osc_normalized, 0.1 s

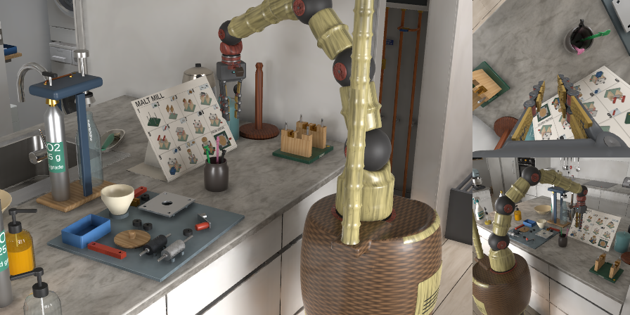R 643 -182 224, 0 0 -100, 51 86 0, 27. Base. Camera -794 1714 990, 56 -75 -36, -80 -60 0

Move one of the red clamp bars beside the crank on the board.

[0.058, 0.168, 0.005, -0.010, -0.005, -0.134, 0.58, 0.000, 0.000, 0.000]
